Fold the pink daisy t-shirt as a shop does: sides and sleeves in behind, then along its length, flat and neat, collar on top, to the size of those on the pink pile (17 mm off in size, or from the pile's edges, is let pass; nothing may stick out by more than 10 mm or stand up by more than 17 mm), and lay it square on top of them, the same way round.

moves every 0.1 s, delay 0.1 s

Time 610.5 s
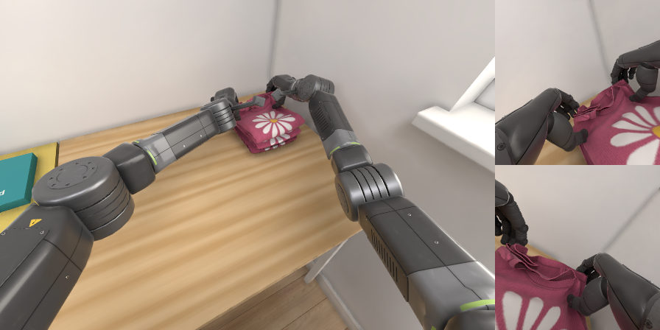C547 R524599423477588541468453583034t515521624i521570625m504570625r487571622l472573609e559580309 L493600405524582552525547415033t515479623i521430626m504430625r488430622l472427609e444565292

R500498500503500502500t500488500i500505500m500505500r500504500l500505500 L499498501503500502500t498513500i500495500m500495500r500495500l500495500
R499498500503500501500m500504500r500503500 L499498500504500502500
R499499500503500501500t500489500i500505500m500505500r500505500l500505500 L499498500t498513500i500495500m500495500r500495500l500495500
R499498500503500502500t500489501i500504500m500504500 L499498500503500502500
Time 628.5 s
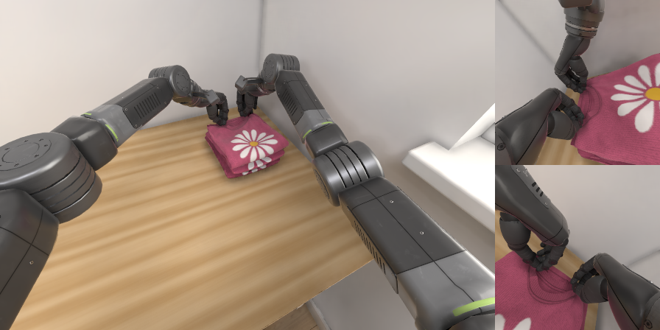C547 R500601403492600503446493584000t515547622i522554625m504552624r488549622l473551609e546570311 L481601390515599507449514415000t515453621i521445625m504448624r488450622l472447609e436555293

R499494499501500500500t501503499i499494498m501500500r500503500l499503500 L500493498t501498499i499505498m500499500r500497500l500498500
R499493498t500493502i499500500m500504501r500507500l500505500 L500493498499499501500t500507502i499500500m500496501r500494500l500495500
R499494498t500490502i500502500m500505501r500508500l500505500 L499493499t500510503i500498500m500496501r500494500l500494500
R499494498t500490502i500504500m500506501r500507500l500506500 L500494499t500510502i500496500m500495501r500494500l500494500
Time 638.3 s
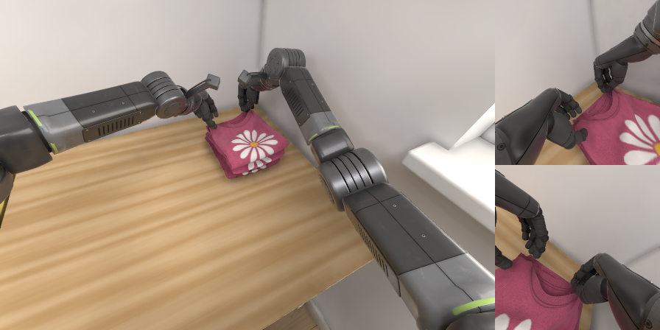C547 R501595402489599507446488584000t515547622i521554625m503554625r487549622l472551609e549573311 L477594384538590520514516402032t515476624i521430626m504430625r488429622l472427609e414546287

L500501495500493497500
L500500495500494497500t500501500
hold
hold
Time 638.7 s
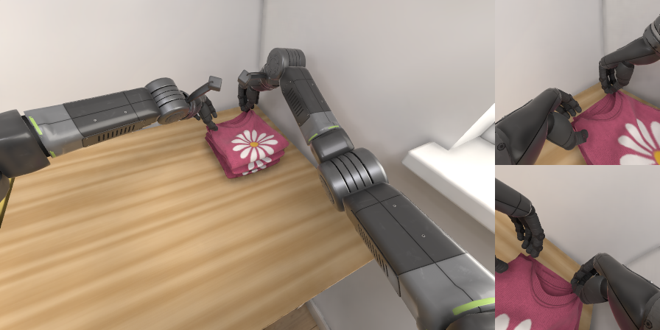C547 R501595402489599507446488584000t515547622i521554625m503554625r487549622l472551609e549573311 L477595383539589524524516404035t515478624i521428626m504428625r488427622l472425609e413547287

hold
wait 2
L501499500
L501500500
hold
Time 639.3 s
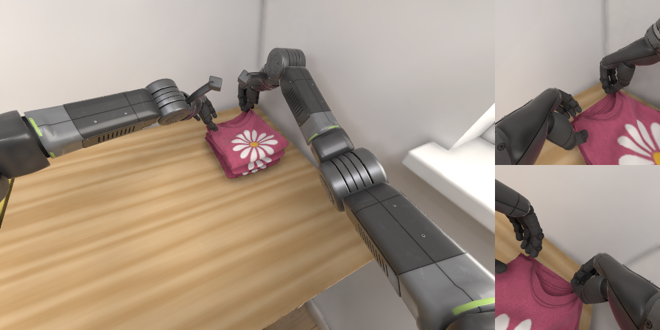C547 R501595402489599507446488584000t515547622i521554625m503554625r487549622l472551609e549573311 L477595383539589525525516404036t515479624i521428626m504428625r488427622l472425609e413547287

hold
hold
L500500498503500501500
L500501498505500502500e499500500
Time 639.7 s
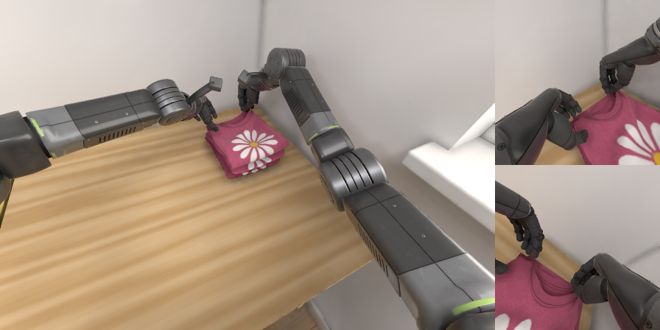C547 R501595402489599507446488584000t515547622i521554625m503554625r487549622l472551609e549573311 L477595383539589525525516404036t515479624i521428626m504428625r488427622l472425609e413547287

L499503498506500502500
L499502499507500502500t500499500i500501500m500501500l500501500
L499503499508499502500
L501504498507500501500
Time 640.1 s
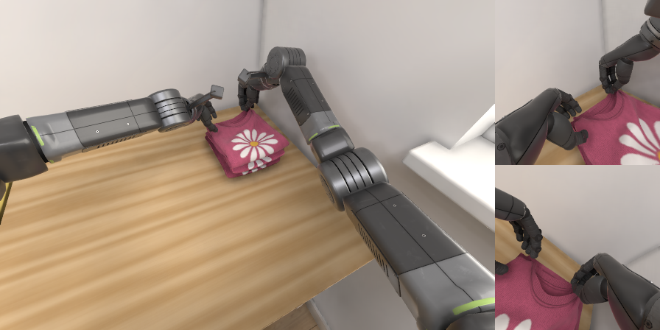C547 R501595402489599507446488584000t515547622i521554625m503554625r487549622l472551609e549573310 L477596383536587532524525406035t515478624i521428626m504428625r488427622l472426609e412547286

L501504498506500501500
L501505498505500501500
L500504499
L499504499502500501500
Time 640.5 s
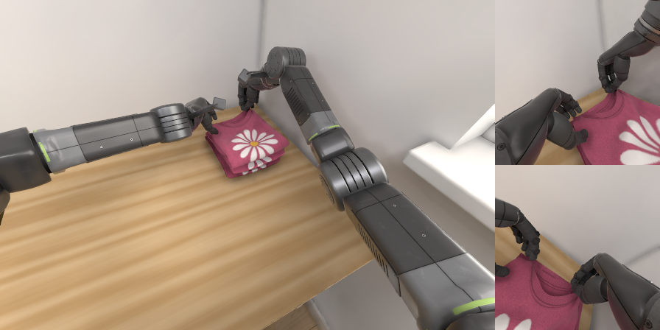C547 R501595402489599507446488584000t515547622i521554625m503554625r487549622l472551609e549573310 L477598383535585539524532408034t515478624i521429626m504429625r488427622l472426609e411551286

L500504499502500500500
L500504499502500500500
L500503499
hold
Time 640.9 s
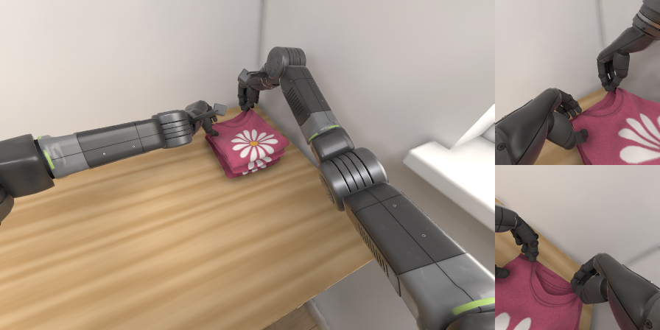C547 R501595402489599507446488584000t515547622i521554625m503554625r487549622l472551609e549573311 L477600383535584541524534409034t515478624i521429626m504429625r488427622l472426609e410554286

L500501499t500501500
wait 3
L500498499
R500498499501500500500 L500496499500501501500
R500497499502501501500 L500493499
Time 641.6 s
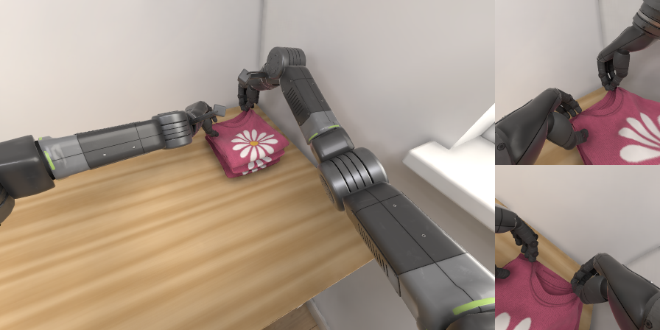C547 R501595402489599507446488584000t515547622i521554625m503554625r487549622l472551609e549573311 L477600383535584541524534409034t516477624i521429626m504429625r488427622l472426609e410554286

L500492498e500492500
R500497500502501501500 L499490498500501500500
R499497500502501501500 L499490498500502501500
R499498500503501502500 L499491498
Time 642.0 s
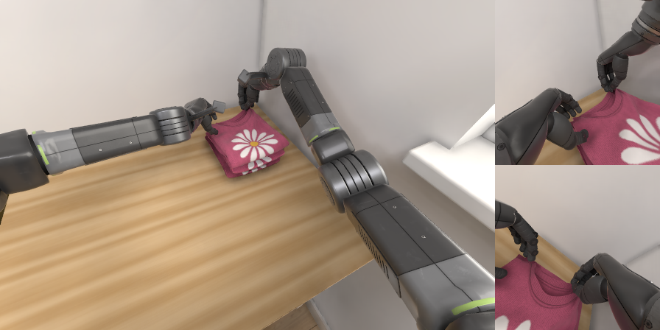C547 R501594402488599510448486584000t515547622i521554625m503554625r487549622l472551609e550574310 L477597383535585540522534409034t515478624i521429626m504429625r488427622l472426609e410551285

R499498500503501502500 L499491498500502501500
R500498501503500502500 L499491498500502501500
R499496502504500502500 L498492498500502502500
R499497502504501502500 L499493498500502502500
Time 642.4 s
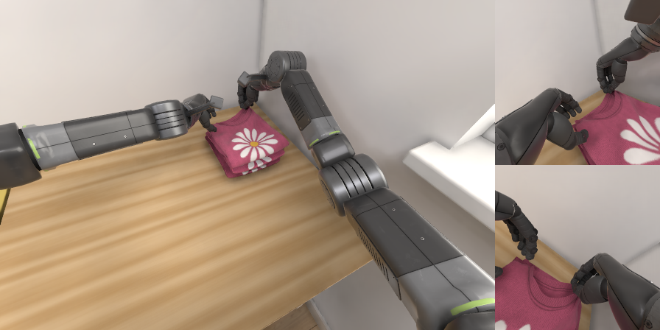C547 R500594403486598513449481584000t515547622i521554625m503554625r487549622l472551609e550576310 L476594382534585539519534408034t515478624i521429626m504429625r488427622l472426609e409549285

R498498502504501503500 L499493498500502502500
R498499503504501503500 L499493498499502502500
R498498503504500502500 L498494498499502502500
R498497504504500502500 L498495498500502502500
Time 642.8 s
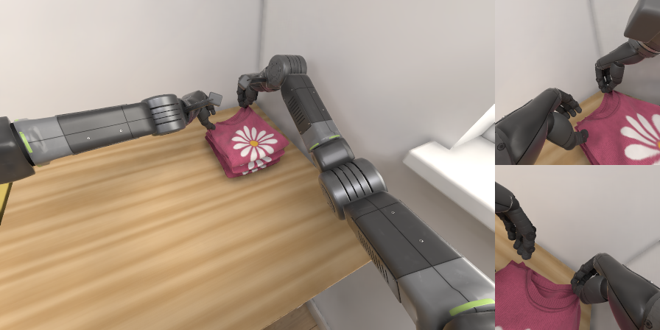C547 R500593405482597519450475583000t515547622i521554625m503554625r487549622l472551609e551578309 L476592382533587538516534407034t515478624i521429626m504429625r488427622l472426609e409547285

R497498503504500502500 L498496498500502502500
R497499503504501503500 L498497498500502502500
R498498503504501502500 L498497498500502502500
R499498503504500502500 L499497498500501502500
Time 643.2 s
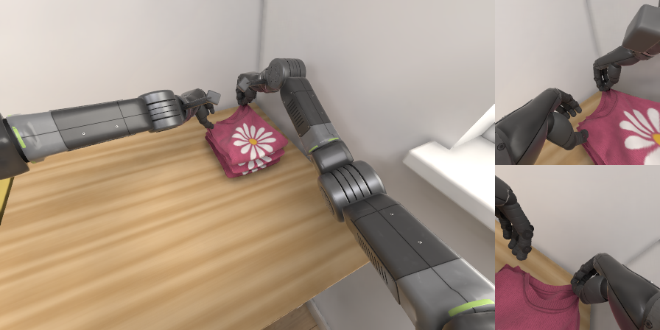C547 R498593407480595524452469582000t515547622i521554625m503554625r487549622l472551609e551579309 L475591381531588537513534407034t515478624i521429626m504429625r488427622l472426609e408545284

R498499502 L500497498500501502500
R499499500502500501500 L500498498
hold
hold
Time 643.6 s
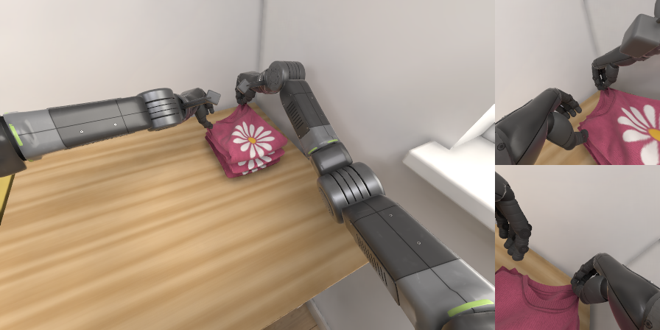C547 R498593408478594527452466581000t515547622i521554625m503554625r487549622l472551609e550580308 L474591381530588536511535407034t515478624i521429626m504429625r488427622l472426609e408544284

hold
R500499499
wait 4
R500498498501500501500 L501499501499501499500
R500499498502499502500 L503498503499501498500i500499500m500499500l500499500
R501499498502499502500 L504498505498501497500
